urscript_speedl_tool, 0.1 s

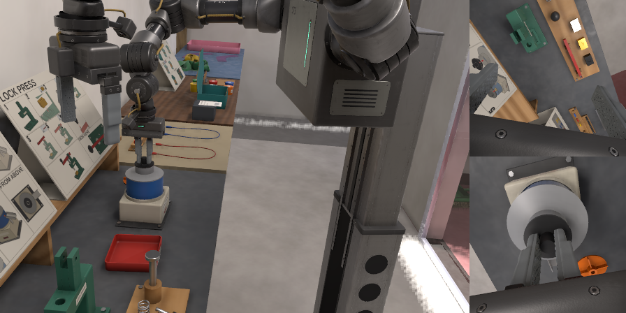R -226 502 1134, 0 100 0, -100 0 4, 17. L -201 217 603, 0 100 0, 74 0 -68, 110. Base. Camera 685, 3 39 92, 100 -7 0

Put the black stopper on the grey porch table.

speedl(in_tool([-0.099, -0.026, -0.120, 0.00, 0.00, 0.00]), a=5) # right
rq_move(226) # right
speedl(in_tool([0.000, 0.000, 0.000, 0.00, 0.00, 0.00]), a=5) # left
rq_move(0) # left
set_base([0.000, 0.000, 0.00])
